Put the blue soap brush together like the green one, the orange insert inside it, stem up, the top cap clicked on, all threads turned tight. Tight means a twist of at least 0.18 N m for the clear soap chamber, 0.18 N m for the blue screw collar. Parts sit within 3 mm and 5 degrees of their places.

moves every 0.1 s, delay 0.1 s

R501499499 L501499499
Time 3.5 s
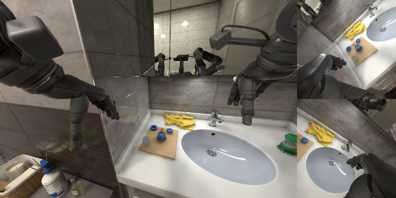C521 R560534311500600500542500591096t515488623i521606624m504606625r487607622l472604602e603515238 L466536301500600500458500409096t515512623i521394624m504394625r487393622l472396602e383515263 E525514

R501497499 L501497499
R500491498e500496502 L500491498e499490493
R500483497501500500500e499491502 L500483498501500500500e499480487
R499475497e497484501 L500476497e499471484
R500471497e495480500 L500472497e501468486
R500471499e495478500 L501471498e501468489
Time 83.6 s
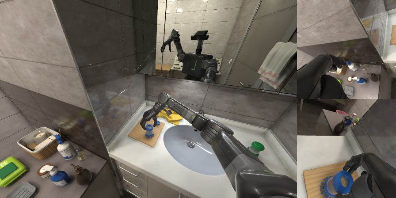C531 R501628370500600500404500473052t515513624i524580625m506580625r490540566l479539559e572587322 L418533274500600500532500405096t515512623i521394624m504394625r487393622l472396602e391504182 E482531

Rt500504500i500495500m500495500
Ri499498500m500498500
R501503500500503500500t501516498i499493499m500494498r500500498l500501498
R501506500500507500500t502527494i499488498m500489496r500500497l501500497
R501506500500514500500t503530493i499486497m500486496l501500497
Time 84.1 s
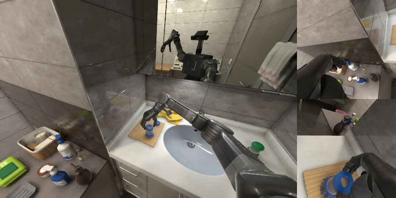C531 R501629370500600500403500475047t515515624i524577625m506577625r490540565l479539558e573587322 L418533274501600500532500405096t515512623i521394624m504394625r487393622l472396602e392504182 E482531

R501505500500523500500t503531492i498484497m500484496r500500497l501501497
R501504500500536500500r500500497l501500497
R501505500500547499500i498484497l500500498
R501505500500553500500r500501497l500500498
R501505500500554500500e515513486
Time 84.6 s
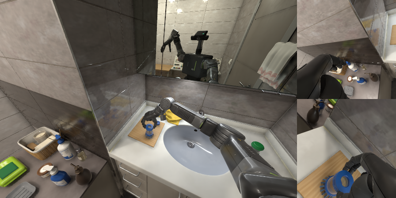C531 R501629371501600500404501526045t514516624i524577625m506576625r490540560l479539554e581589318 L418533274501600500532500405096t515512623i521394624m504394625r487393622l472396602e391504182 E482531

R501505499500554500500e504516490
R501505500499555500500t504530493r500501498l500501498e493518494
R501505500500556500500
R501505500500556500500
R501504499500556499500t504530492r500501499l500501499
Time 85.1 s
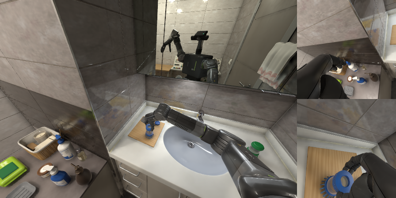C531 R501629371500600500459500591045t515516624i524576625m506576625r490541557l478540552e582595315 L418533274500600500532500405096t515512623i521394624m504394625r487393622l472396602e391504182 E482531

R501504499500555499500e460509509
R500504500500547499500e462505509
R500504500500536499500e468503507
R500504499500522499500
hold
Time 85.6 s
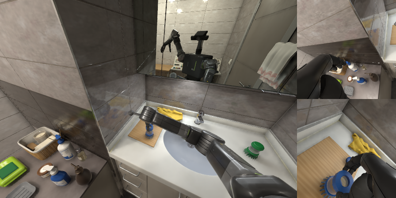C531 R501629370499600500531500595045t515516624i524576625m506576625r490542556l478541551e567599318 L418533274501600500532500405096t515512623i521394624m504394625r487393622l472396602e392504182 E482531

R501504500
hold
hold
R501502500499499500500t501517497i499491499m500492498
R501500500499498500500t500502500i500499500m500499500
R501499500500498500500t500499500i500501500m500501500
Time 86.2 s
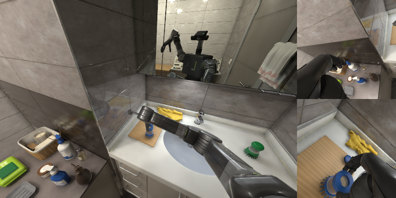C531 R502629370500600500535500594046t516516624i524577625m506576625r490542556l478541551e564599318 L418533274500600500532500405096t515512623i521394624m504394625r487393622l472396602e392504182 E482531

R500498500500498500500t500499500i500501500m500501500
R500498500500497500500t500499500i500502500m500502500
R500498500500494500500t500498500i500502500m500502500
R500499500500486500500t499492500i500508500m500508500r500499502l500499502
R500500500500477500500r500499504l501498505
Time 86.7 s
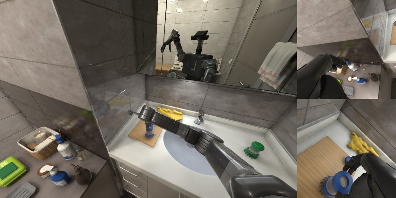C531 R501628370500600500529500596052t516513624i524580625m506579625r490542556l478541551e565599318 L418533274501600500532500405096t515512623i521394624m504394625r487393622l472396602e392504182 E482531

R501500501500464500500t499495500l500499504
R501500501500454500500t500499500i499501500r500499506
R501499501500448501500l500500502e540485493
R501499500500446501500t500501500r500499505
R501498500500446501500r500500502
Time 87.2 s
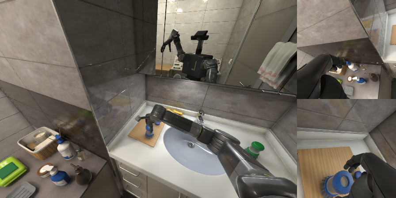C531 R501629370501600499464501593065t515507624i523586625m506586625r490540564l478540556e579596316 L418533274501600500532500405096t515512623i521394624m504394625r487393622l472396602e391504182 E482531

R500499500500446501500l500500502
R500498501500446501500r500500501
R499499502500446501500
R499499501499446501500l501500501
R499498501499447501500l501499501
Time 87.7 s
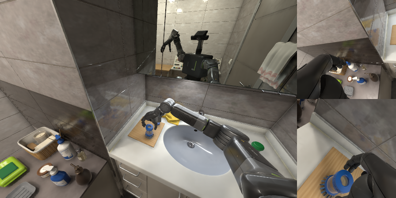C531 R501629370502600500405501532064t515507624i523586625m506586625r490540566l478540558e584590316 L418533274500600500532500405096t515512623i521394624m504394625r487393622l472396602e391504182 E482531

R499498500500455501500
R499498500500466501500
R500499499500481501500
R500499500500492500500
R501500500
